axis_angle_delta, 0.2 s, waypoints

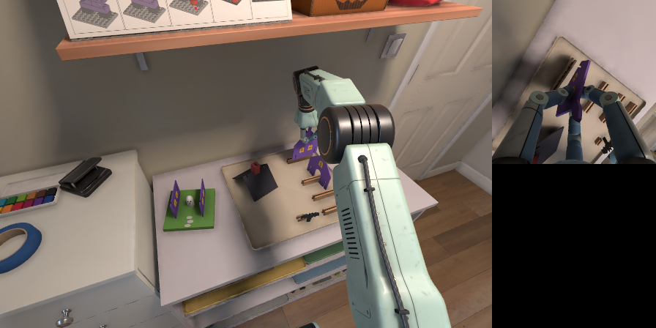R 616 -279 141, 3 -26 -97, -99 -10 0, 3, tips 0 -9 146, 7 6 145, -8 6 146. Base. Camera 52 182 676, 67 -24 -70, -34 -94 0

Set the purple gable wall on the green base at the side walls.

position: -0.9 1.2 1.0; rotation: 0.20 0.26 0.94 4.8; gripper: 0.6; thumb: 0.0 1.9 -1.2; index: -2.1 -1.4 -1.6; middle: 2.2 -1.3 -1.6
base: 0.0 0.0 0.0
